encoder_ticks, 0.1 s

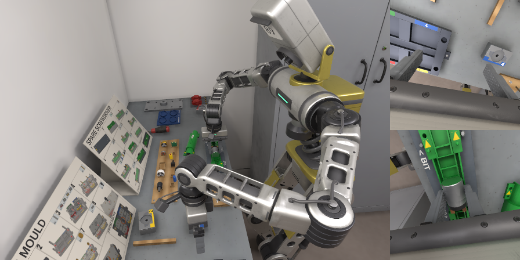R joints 53 58 -76 128 64 -88 -16, 314 -204 35, -1 0 -100, 99 -10 -1, 33. L joints 77 56 -74 96 -96 96 -142, 465 297 153, 0 0 -100, 0 -100 0, 110. Torso joints 393. Base. Camera 496 766 758, -8 -85 -52, -99 14 -7
2650,2705,1180,3504,2775,1049,1871,33,2926,2688,1211,3140,950,3144,437,110,393,0,0,2048

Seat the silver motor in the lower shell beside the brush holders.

2650,2701,1178,3505,2771,1043,1881,48,2926,2688,1211,3140,950,3144,437,110,393,0,0,2048
